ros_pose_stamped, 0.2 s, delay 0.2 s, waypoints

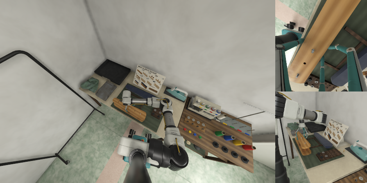R 413 198 911, -1 -5 -100, 97 -25 0, 78, tips 0 -73 198, 23 20 198, -25 21 198. Base. Camera 42 13 1991, 48 11 -87, 23 -97 0
pose: {position: {x: 0.4131, y: 0.1978, z: 0.9109}, orientation: {x: 0.790, y: 0.612, z: -0.020, w: 0.016}}
gripper: {position: 0.0776}
thumb: {thumb_x: 0.0000, thumb_y: -0.0728, thumb_z: 0.1978}
index: {index_x: 0.0226, index_y: 0.0203, index_z: 0.1977}
middle: {middle_x: -0.0248, middle_y: 0.0209, middle_z: 0.1979}
base: {forward: 0.0000, left: 0.0000, turn_left: 0.000}

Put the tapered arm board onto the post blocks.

pose: {position: {x: 0.4129, y: 0.1977, z: 0.9121}, orientation: {x: 0.793, y: 0.609, z: -0.022, w: 0.011}}
gripper: {position: 0.0815}
thumb: {thumb_x: 0.0000, thumb_y: -0.0748, thumb_z: 0.1978}
index: {index_x: 0.0252, index_y: 0.0202, index_z: 0.1981}
middle: {middle_x: -0.0288, middle_y: 0.0209, middle_z: 0.1979}
base: {forward: 0.0004, left: 0.0003, turn_left: 0.000}
